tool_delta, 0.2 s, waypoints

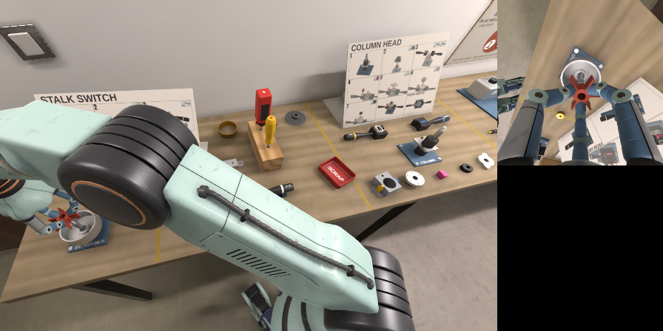R -453 496 204, -1 100 -1, -26 0 97, 17, tips 0 -15 145, 16 9 146, -14 9 145. Base. Head -33 54. Camera 1466, 0 81 59, 100 0 0

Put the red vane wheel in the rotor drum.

R499500514500501500511t500531479i462477465m537481468 B500500500 E501500
